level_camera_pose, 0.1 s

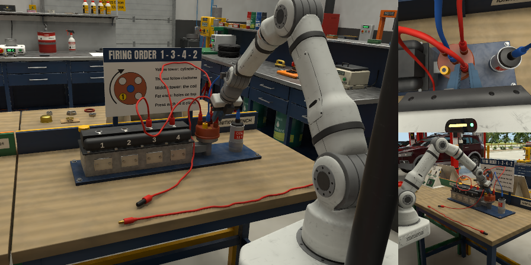R 86 387 1327, -25 81 53, 91 1 41, 15. Base. Camera 559, 1 32 95, 100 -4 0
R522597582475581553591501541015 B500500500

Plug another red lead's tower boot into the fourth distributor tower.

R522597582475581553591501541033
